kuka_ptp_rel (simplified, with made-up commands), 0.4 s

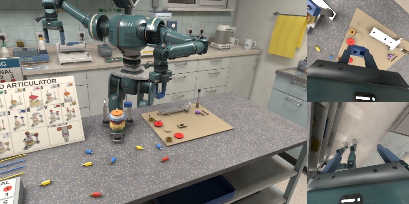R joints -23 123 37 114 -58 86 -140, 375 -300 341, 0 0 -100, 0 -100 0, 110. L joints 73 73 -75 101 -95 90 -90, 429 402 160, -1 0 -100, -89 45 1, 38. Torso joints 502. Base. Camera 1385 765 600, -84 -35 -43, -40 92 3

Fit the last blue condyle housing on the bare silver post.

L: PTP_REL {A1 5.33, A2 -18.47, A3 1.23, A4 -8.81, A5 -1.22, A6 7.05, A7 -4.21}
L: GRIP(28.0)
